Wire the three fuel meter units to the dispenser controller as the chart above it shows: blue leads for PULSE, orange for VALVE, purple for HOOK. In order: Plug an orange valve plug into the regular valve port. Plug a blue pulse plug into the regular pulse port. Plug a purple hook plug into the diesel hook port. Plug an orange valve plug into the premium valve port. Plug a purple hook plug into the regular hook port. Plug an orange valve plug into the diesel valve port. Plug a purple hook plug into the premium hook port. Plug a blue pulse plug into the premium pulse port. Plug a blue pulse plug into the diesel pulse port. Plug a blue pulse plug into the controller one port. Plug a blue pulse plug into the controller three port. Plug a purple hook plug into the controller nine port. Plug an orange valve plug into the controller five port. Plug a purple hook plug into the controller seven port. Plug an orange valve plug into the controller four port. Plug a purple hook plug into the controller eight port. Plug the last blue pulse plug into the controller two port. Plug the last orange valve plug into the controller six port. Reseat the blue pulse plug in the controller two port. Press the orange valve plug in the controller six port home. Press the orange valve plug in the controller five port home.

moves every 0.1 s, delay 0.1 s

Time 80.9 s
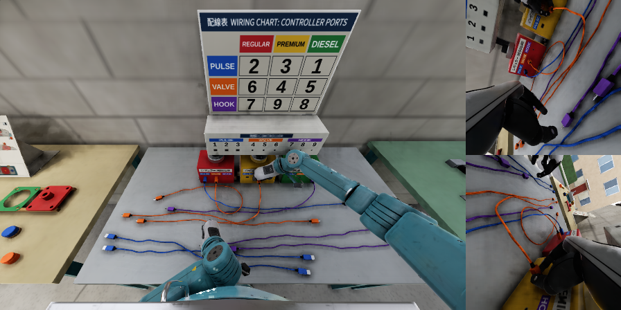C546 R529650359494592538401500486001t519536623i517560625m507545563e585586286 L473650293458591497506500400016t516475624i515431625m507456574e431615236 E500546

R503501508500495500500
R503501507
Rt497524490i504473488
hold
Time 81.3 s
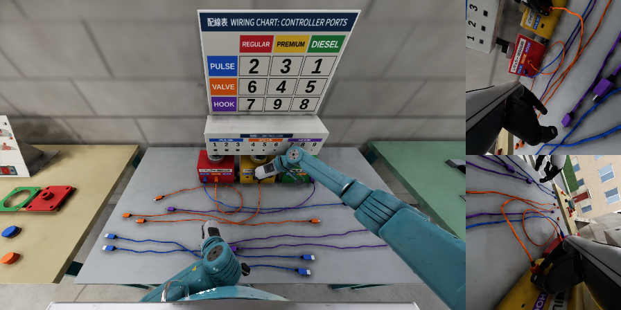C546 R529650359491592537402499480000t520537623i517560625m507545563e584585288 L473650293458591497506500400016t516475624i515431625m507456574e431615236 E500546

hold
R503502502t498512496i502486495 L500513501500499500500t499499500i500501500
R503502499t500499500i500499500 L500525501500498500500t500492498i501507498m500500499
R503502499t500499500i500501500 L500528501500497500500t500498500i500502500m499500500
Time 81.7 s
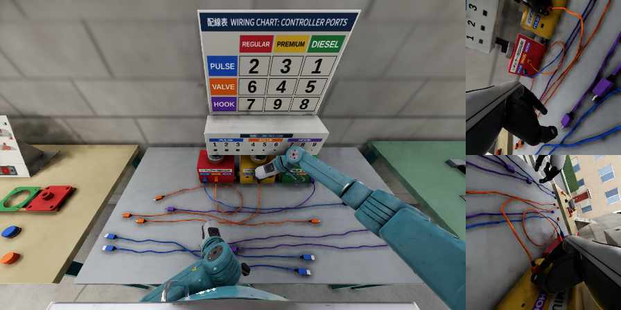C546 R529650359492592538402499480001t520537623i516561625m507545563e585586287 L473654293458591497507500400015t515474624i515432625m507456574e432615235 E500546

R502502499t500498500 L501523500t501493499i501507499m500500499
R501502498t500498500i500500499 L501514500t500502501i500498501m500500501
R501499497t500497500i500501499 L500506500t500498501i500502501m500500501
R501489493t498492500i500505499m500499504 L500502500t499498501i499502501
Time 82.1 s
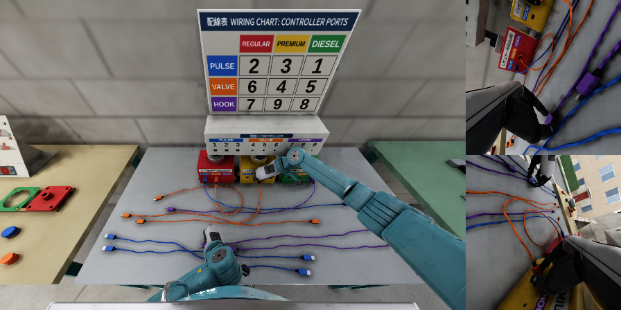C546 R530650358492592538402500480004t520535623i516564625m507545563e586586286 L473661293458590496510500400008t515469624i516436625m507456574e433615234 E500546

R500478488t497492501i500505500m500498507e522492494 L500502500
R500472485t496493501i499505500m499498508 Lt500495500i500506500
R499473486t497496501i499501501m499500506 Lt500495500i501506500
R499484492i499499500m499501505 L499502499t500494500i501507500
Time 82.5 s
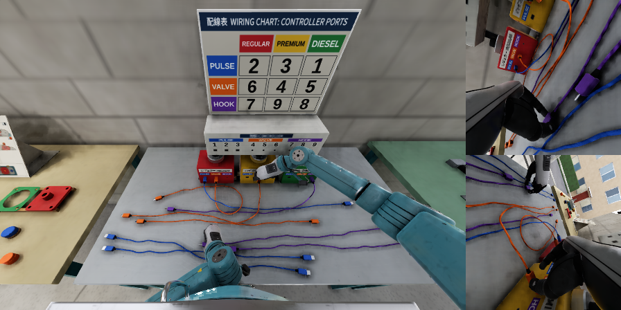C546 R530641353492592538402500481014t517527624i516570625m507542570e594582283 L474662293458591496510500400004t515466625i515438626m506456574e433615234 E500546

R500494497m500500502 Lt501494498i502508497
R500499500500500500500t499499500m500500502 Lt502485494i503517493m500500497
Ri500499500 Lt503476489i505526488
Rm500501501 Lt503475489i505526488m500500497
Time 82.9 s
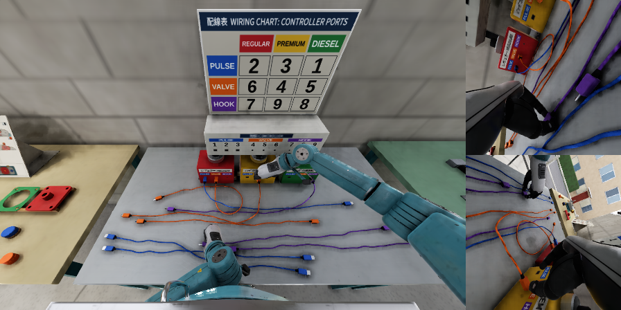C546 R530638352493592538402500481015t516526625i515569625m506543573e595582283 L474662293458591496510500400002t515465624i516440626m506456573e432615234 E500546

R502500498500502501500m500501501 L500496499499502500500m500500497
R506500495500506502500 L499487499499505500500m500500497
R513500491500510502500 L500478501500510500500t502479492i504523491m500500497
R518499488500514503500 L502473503500515500500t502486495i503516494m500500497e482497508
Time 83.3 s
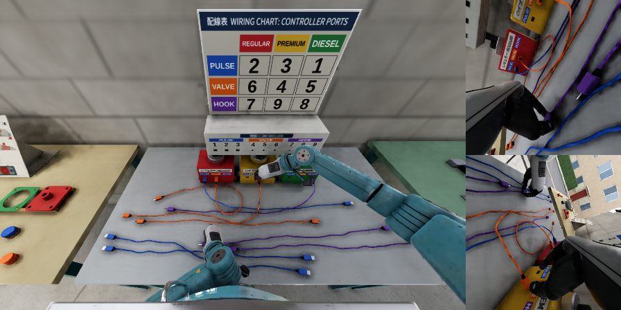C546 R532638350493592539401499486016t515525625i515569625m506543574e599582279 L473658293458591498504500400001t515464624i516440625m506456569e430615234 E500546

R520499486500517504500 L503474508500519500500t501490497i501512496m500500497
R520499485500518504500 L505478514500520500500m500500497
R521499484501519503500 L506482519500520500500t502489497m500500497
R521499485501519503500 L507484522500519500500t503485495i502514495m500500497
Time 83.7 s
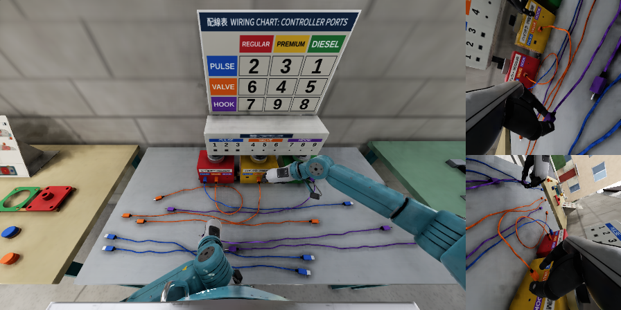C546 R541638344500592540401493515016t515525625i515569625m506544574e610582268 L476647299459591511473500404002t515465624i516441626m506456565e423613240 E500546

R520500484501518503500 L508486523500519500500t502488496i502512496
R520500485501518503500 L508488524500520500500m500499498
R520500485501519502500 L508490525500520500500t502488496
R519500486501519501500 L508492526500520499500
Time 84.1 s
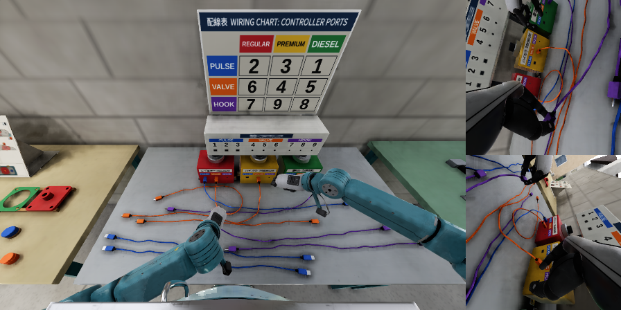C546 R549638338506591541408489537016t515525625i515569625m506544574e616582257 L479642308463590521450500413002t515465624i516441626m507455563e418611250 E500546

R519500486501519500500 L508495526500519499500t502485495i502514495
R519501486501519500500 L508497526500519500500t502483494i503517494
R519503487500519500500 L509498526500520500500t502480493i503519493e488485528
R518504487500519499500 L508499527500520499500t503478491i504522491
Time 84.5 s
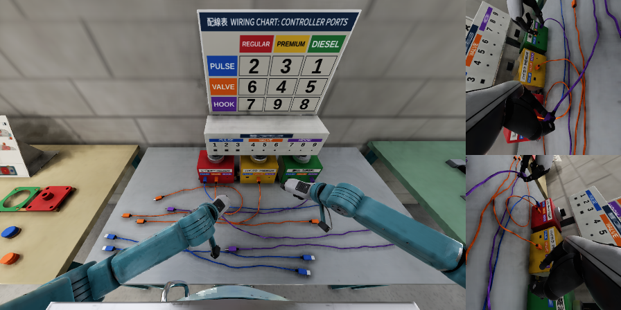C546 R558638332516591539422488561016t515525625i515569625m506544574e617586245 L483640320470590531428500431002t515465624i516441626m507455563e413606261 E500546

R518504488500519498500 L508500527499520499500t503475490i504524490
R518505488499519498500 L508501527499520500500i505525489
R518506488499519499500 L508502527500520500500
R517508488499519498500 L508502527500520499500
